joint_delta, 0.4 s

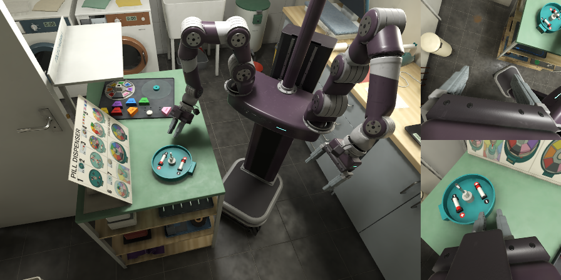R joints 52 15 62 111 -43 -51 -7, 344 -359 85, 72 -5 -70, -8 -100 -1, 26. L joints 32 1 -2 135 37 43 82, 350 259 308, 33 -29 -90, -64 -77 1, 94. Torso joints 795. Base. Camera 912 164 1009, -54 -30 -79, -54 84 4

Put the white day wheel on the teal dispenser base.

R648519481473514522521500 L499500500500500499501500 B500500500
